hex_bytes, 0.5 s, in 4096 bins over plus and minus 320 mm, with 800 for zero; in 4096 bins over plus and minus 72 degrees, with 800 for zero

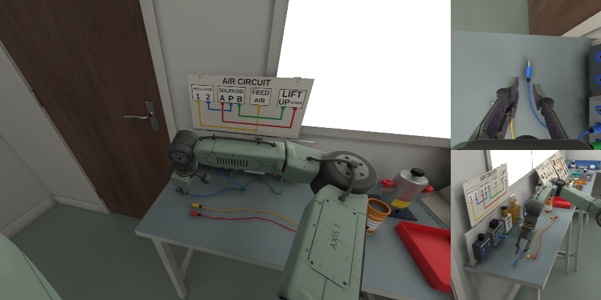R -148 457 425, -18 94 30, 27 -25 93, 26. Base. Camera 517, 0 55 83, 100 0 0

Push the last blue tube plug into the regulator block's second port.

82D8428FA9616EB870C79800800800
